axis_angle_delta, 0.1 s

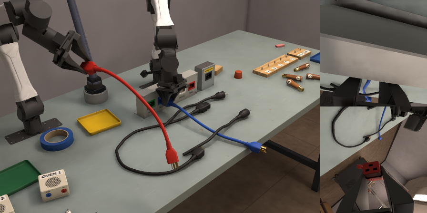R 313 -177 299, 57 59 -57, -23 79 57, 33. L 294 150 52, 24 2 -97, -7 100 0, 33. Camera 1220 -617 713, -68 54 -49, 63 78 -3

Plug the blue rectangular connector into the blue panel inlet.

right position: 0.0 0.0 0.0; gripper: 2.3
left position: -0.6 0.0 0.0; rotation: 0.83 0.55 0.08 0.2; gripper: 2.8
